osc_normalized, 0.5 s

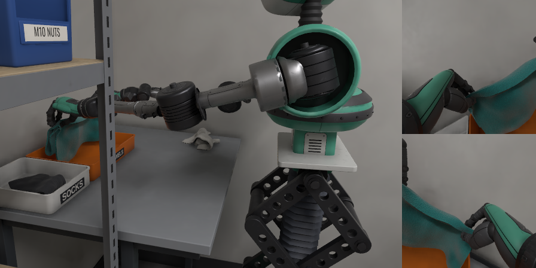R 784 -188 159, 61 14 -78, 78 4 62, 7, tips 19 30 124, 22 53 126, 9 52 126, -13 48 122, -27 86 110. L 787 21 169, 63 -13 -77, -77 2 -64, 3, tips 17 -33 124, 22 -52 126, 3 -50 127, -13 -47 122, -28 -49 110. Base. Camera 106 942 470, 20 -94 -29, -97 -22 5

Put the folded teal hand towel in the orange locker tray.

[-0.059, 0.004, -0.324, 0.003, 0.011, 0.007, 0.99, 0.000, 0.000, 0.000, 0.000, 0.000, 0.000, 0.000, 0.000, 0.000, 0.000, 0.000, 0.000, 0.000, 0.000, 0.000, -0.060, -0.003, -0.328, -0.002, 0.012, -0.006, 1.00, -0.001, 0.009, 0.008, 0.000, 0.000, 0.000, 0.000, 0.000, 0.000, 0.000, 0.000, 0.000, 0.000, 0.000, 0.000, 0.000, 0.000, 0.000]
